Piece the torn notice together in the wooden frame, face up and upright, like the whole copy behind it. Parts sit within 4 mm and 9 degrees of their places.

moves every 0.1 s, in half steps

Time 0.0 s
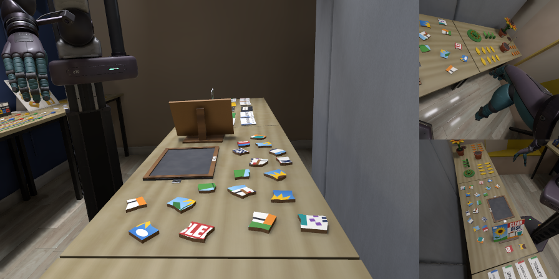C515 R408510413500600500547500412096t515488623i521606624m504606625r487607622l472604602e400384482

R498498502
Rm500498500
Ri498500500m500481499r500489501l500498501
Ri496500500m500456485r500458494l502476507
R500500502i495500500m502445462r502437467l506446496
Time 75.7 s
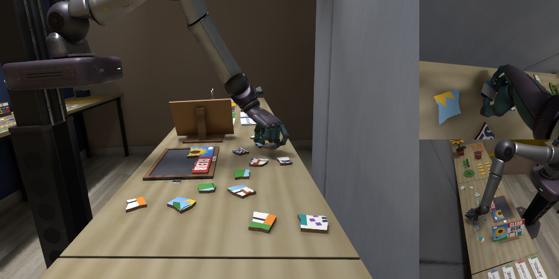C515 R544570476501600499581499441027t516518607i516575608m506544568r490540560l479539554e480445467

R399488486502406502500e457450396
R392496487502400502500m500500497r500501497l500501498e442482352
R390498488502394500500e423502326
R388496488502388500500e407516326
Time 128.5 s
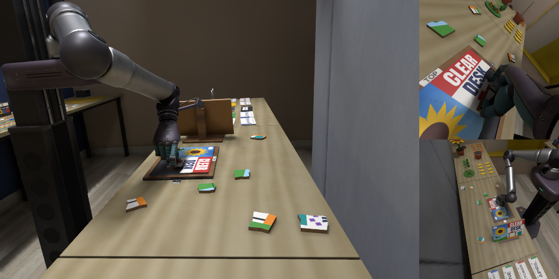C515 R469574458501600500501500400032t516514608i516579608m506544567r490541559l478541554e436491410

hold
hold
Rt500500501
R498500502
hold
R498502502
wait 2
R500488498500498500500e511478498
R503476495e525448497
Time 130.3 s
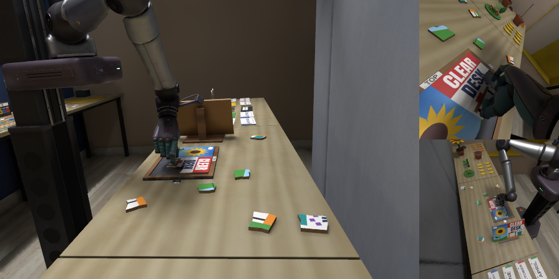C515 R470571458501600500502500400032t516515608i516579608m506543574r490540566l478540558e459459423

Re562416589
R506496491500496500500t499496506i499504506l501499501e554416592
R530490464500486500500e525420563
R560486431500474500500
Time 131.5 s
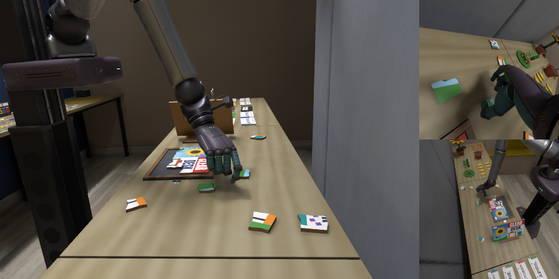C515 R508569415500600500558500418038t515511614i515583614m506543574r490540566l478539560e459435429

R605498377500452498500
R605498377500452498500
R605498377498452498500
R604498379498452498500
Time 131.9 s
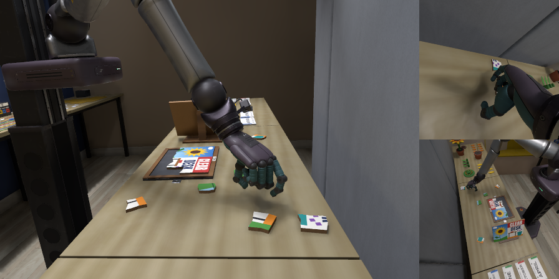C515 R526569393500600500578500438038t515511614i515583614m506543574r490540566l478539560e459441427

R601498383498454498500
R595502392500456500500
R581510409500464500500
R562518434500472500500
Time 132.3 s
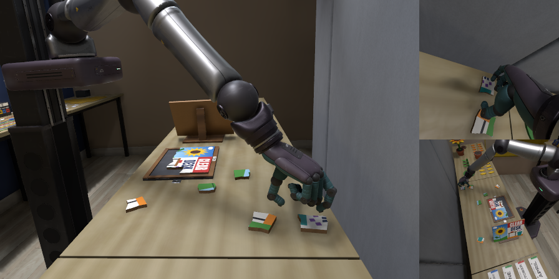C515 R542570375499600500591501459038t515511614i515583614m506543574r490540566l478539560e464458428

R537518461500482498500
R518514481
hold
hold
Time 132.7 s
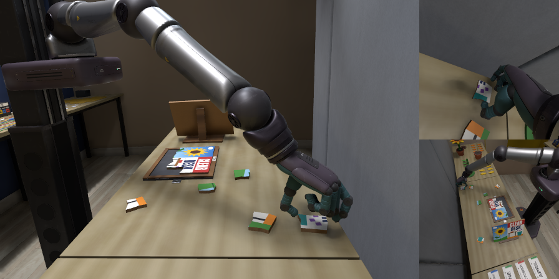C515 R545572371500600500593500464038t515511614i515583614m506543574r490540566l478539560e463472427

hold
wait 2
R499504504
R499510506498500500500
R499518506
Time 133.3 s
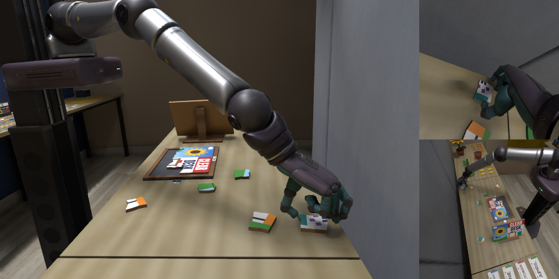C515 R545573372500600500593500464038t515511614i515583614m506543574r490540566l478539560e463473428

R499520504t501504495i501495493
R498518502t501505493
R498514502t501505494i501495495
Rt501503497i501496499
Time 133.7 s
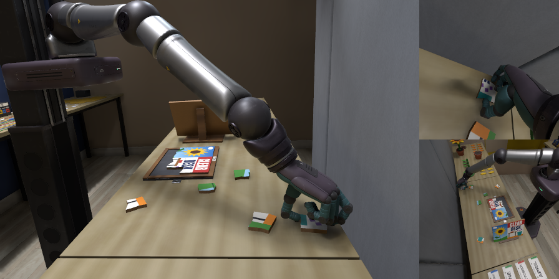C515 R545576372500600500593500464030t516516607i516578608m506543574r490540566l478539560e463476428

Rt501504499i501495500
Rt501505500i501495500
Rt500501500i500499500
Rt499504499i500497499m500500499r500500499l501501499
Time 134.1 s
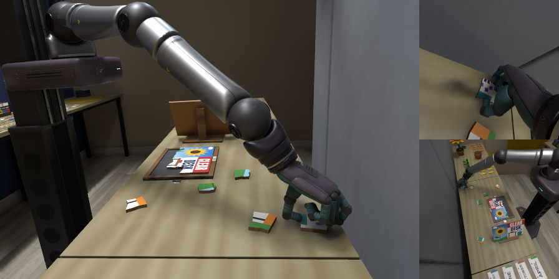C515 R546577372500600499593500464026t516518607i516575608m506543574r490540566l478539560e463477428

Ri500496499m500500497r500500497l501501498
Rt500505499l501500497
R497498503i501495499m500500497r500500497l500500497
R495486505m500500497r500500497
R488474510m500500497r500500497l500500498
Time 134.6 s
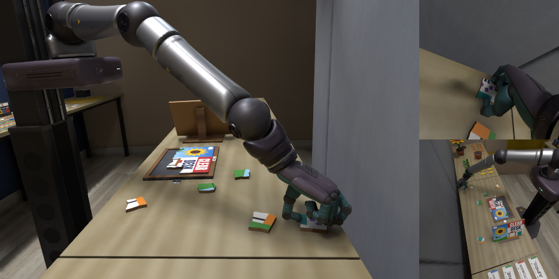C515 R545576372500600500593500464026t516518607i516575608m506543570r490540562l479539556e463476428

R468464526500498500500
R447460548500496500500t501506498i501494498m500500497r500501498l501501498
R420468575500494500500
R399478597500494500500t501508498i501492498m500500497r500501498l500501498
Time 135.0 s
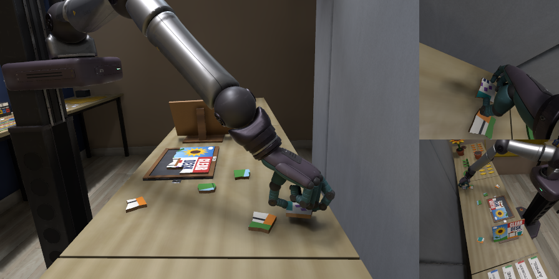C515 R538571378500600499594499465026t517519607i517575608m506544567r490541560l479540554e459458423

R383488614502492500500
R379494623502490500500t500507498m500501498r500501498l500501498
R377496623502490500500e364478421
R377498623502490500500e369500433
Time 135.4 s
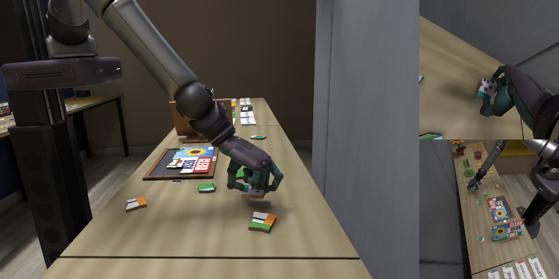C515 R518570397500600499595499470026t517519607i517575608m506544564r490542558l478541552e438447408

R377498621502492500500m500501499r500501498e377512444
R377498621502492500500e389520457
R377498621500492500500e395522465
R377500621500492500500e406528473
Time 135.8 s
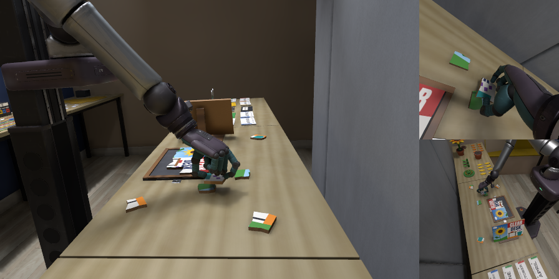C515 R497569417500600499597499474026t517519607i517575608m506545563r490542556l478542551e417450400

R378500619502492500500e412532479
R383500614502492500500e423536485
R394502602502492500500e433538489
R412508585e448542493
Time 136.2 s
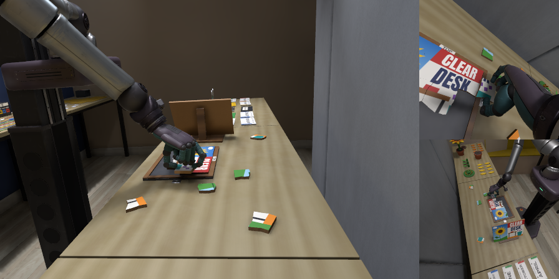C515 R477569437501600500598499479026t517519607i517575608m506545563r490542556l478542551e403456397

R437512562500496502500e464538494
R461512539e478532497
R482508519e492520500
Re496506499
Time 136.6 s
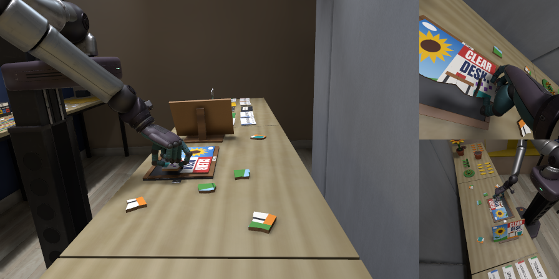C515 R469571445500600499598500480026t517519607i517575608m506545563r490542556l478542551e398462396

R497502503
hold
hold
hold
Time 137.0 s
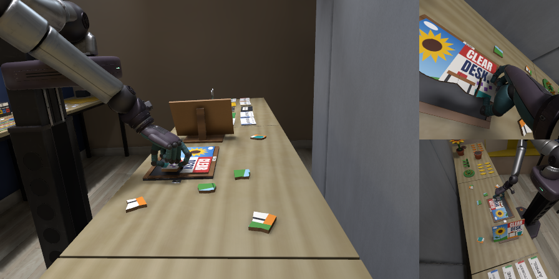C515 R469571445500600499598500480026t517519607i517575608m506545563r490542556l478542551e398462396

R498508500500496500500
R498516500500494500500
R502516500
R509510504
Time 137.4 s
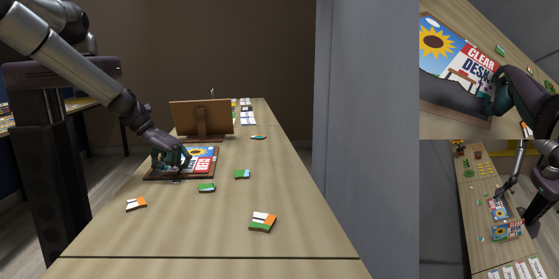C515 R469574445500600499599500483026t517519607i517575608m506545563r490542556l478542551e398463396

R509504506
R505502503t500505499i501493498
Rt500502499i500498499
Rt499499500i500501500
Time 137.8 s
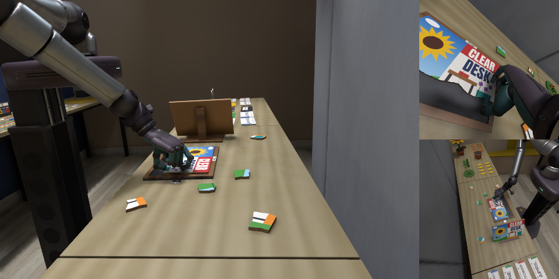C515 R470574445500600500599500483026t517519607i516575608m506545563r490542556l478542551e400464396

R500500502t499497501i500503500
Ri500503500
Rt500498500m500499504r500500503l500499502
Rm500499505
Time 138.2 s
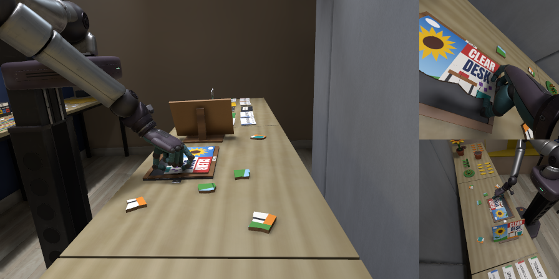C515 R470574445500600500599500483030t516516607i516578608m506545565r490542558l478541552e400464396

Ri499501500r500500503
Rl500500502
Rr500499501
Rr500499501
Rl501499501
Rr500499501
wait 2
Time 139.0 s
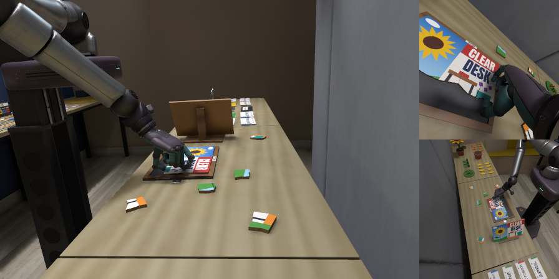C515 R470574445500600500599500483031t516516607i516578608m506544568r491541561l479540555e400464396

R502486500
R513474499500498498500t499497504i499504505m500499502r500500501l500500501
R549468492500494498500i499503505m500499504r500500502l500500502
R589474485500492500500t499497504m500500504e581454512
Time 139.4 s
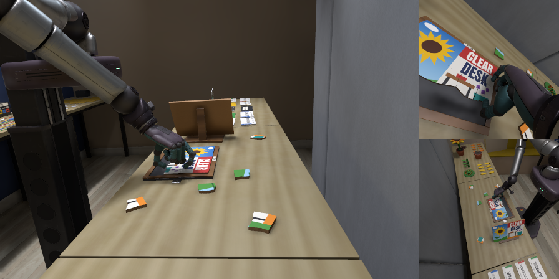C515 R472571445501600500599499484034t515513610i515582612m506543570r491541562l479540556e402461396

R632484478500488500500m500500503r500500502l500500502e616454521
R655492474500486500500m500500502r499500502l500500502e629458530
R665494475500486500500e634464542
R659496475500486500500m500500501r500500502
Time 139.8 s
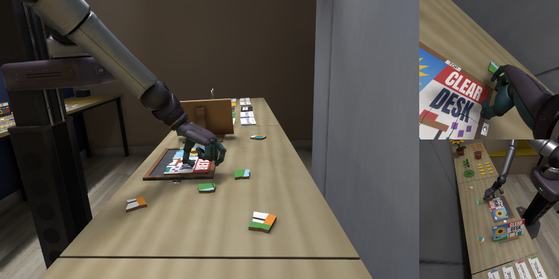C515 R496570440500600500600500491035t515512612i515582613m506543573r490541564l478540559e423453401

R636506478500488498500
R606516484500490498500
R566518488
R538512494
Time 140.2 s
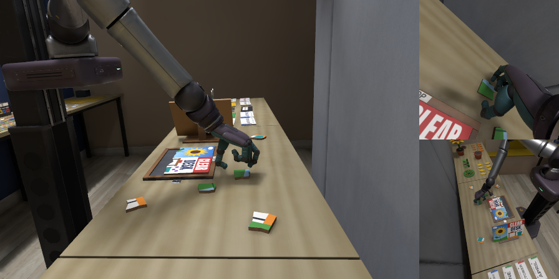C515 R517572437500600500600500498035t515512612i515582613m506543574r490541566l478540559e440451409

hold
R504502501
hold
hold
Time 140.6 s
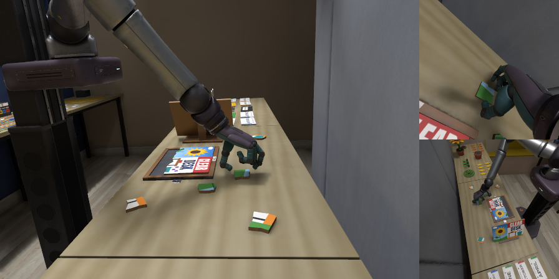C515 R519573437500600500600500498035t515512612i515582613m506543574r490541566l478540559e441452409

hold
R496504501
R496512501
R496518501
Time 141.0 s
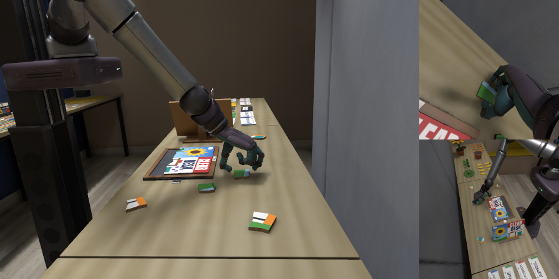C515 R518574437500600500600500498035t515512612i515582613m506543574r490541566l478540559e441453409

R498520502t501505495i501496495
R498516502
R498510502i501496496
R498504500t501503498i501496498
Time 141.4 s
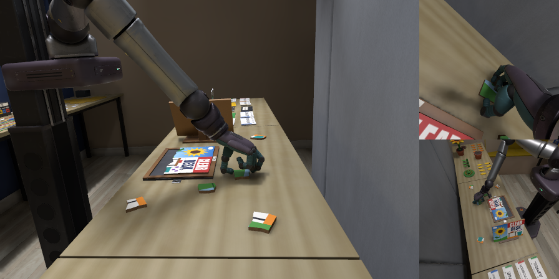C515 R518577437500600500600500498028t516517607i516577608m506543574r490541566l478540559e441457409

Rt501505499i501497499
Ri501495500
Rt500504500i500495500
Rt500499500i500499500
